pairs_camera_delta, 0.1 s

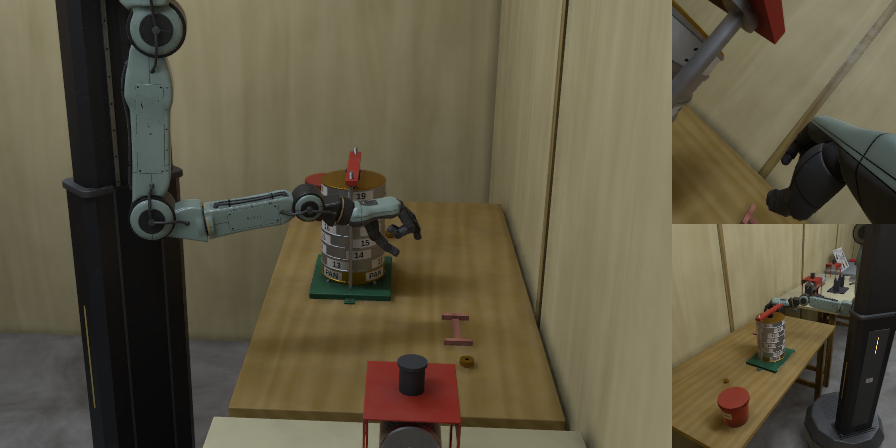R 162 41 2158, 57 73 37, 80 -59 -6, 27, tips 20 24 149, 20 88 150, 8 53 90, -13 48 80. Base. Camera 985, 0 -94 -35

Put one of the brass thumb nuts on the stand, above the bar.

position x=+6 y=+9 z=-9 rotation rx=+0.0 ry=+0.3 rz=+0.6 grip=+1 thumb thumb_x=+0 thumb_y=+0 thumb_z=+0 index index_x=+0 index_y=+0 index_z=+0 middle middle_x=+0 middle_y=+0 middle_z=+0 ring ring_x=+0 ring_y=+0 ring_z=+0 | base forward=+0 left=+0 turn_left=+0.0
